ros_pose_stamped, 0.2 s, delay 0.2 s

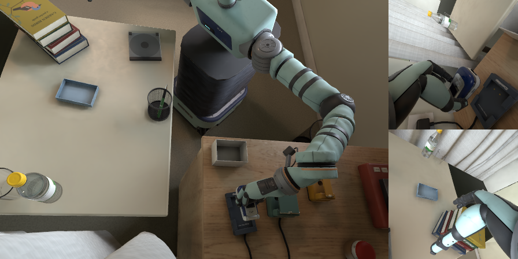R 522 -211 263, 0 0 -100, 100 0 0, 81, tips 13 -10 103, 18 89 104, 3 90 105. L 629 509 178, 22 27 -94, -80 60 -1, 23, tips 13 -15 104, 12 -63 105, 6 -38 53. Camera 850 379 790, -38 -16 -91, -70 69 17
right_pose: {position: {x: 0.5218, y: -0.2115, z: 0.2628}, orientation: {x: -0.706, y: -0.708, z: 0.001, w: 0.002}}
right_gripper: {position: 0.0806}
right_thumb: {thumb_x: 0.0126, thumb_y: -0.0104, thumb_z: 0.1033}
right_index: {index_x: 0.0178, index_y: 0.0890, index_z: 0.1043}
right_middle: {middle_x: 0.0034, middle_y: 0.0896, middle_z: 0.1053}
left_pose: {position: {x: 0.6287, y: 0.5093, z: 0.1779}, orientation: {x: -0.442, y: 0.879, z: 0.074, w: 0.162}}
left_gripper: {position: 0.0228}
left_thumb: {thumb_x: 0.0128, thumb_y: -0.0148, thumb_z: 0.1043}
left_index: {index_x: 0.0122, index_y: -0.0627, index_z: 0.1051}
left_middle: {middle_x: 0.0056, middle_y: -0.0377, middle_z: 0.0526}

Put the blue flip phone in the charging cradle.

right_pose: {position: {x: 0.5220, y: -0.2116, z: 0.2626}, orientation: {x: -0.706, y: -0.708, z: 0.001, w: 0.002}}
left_pose: {position: {x: 0.6241, y: 0.5323, z: 0.1174}, orientation: {x: -0.444, y: 0.878, z: 0.076, w: 0.160}}
left_gripper: {position: 0.0080}
left_thumb: {thumb_x: 0.0139, thumb_y: -0.0351, thumb_z: 0.0997}
left_index: {index_x: 0.0148, index_y: -0.0431, index_z: 0.1003}
left_middle: {middle_x: 0.0057, middle_y: -0.0377, middle_z: 0.0525}
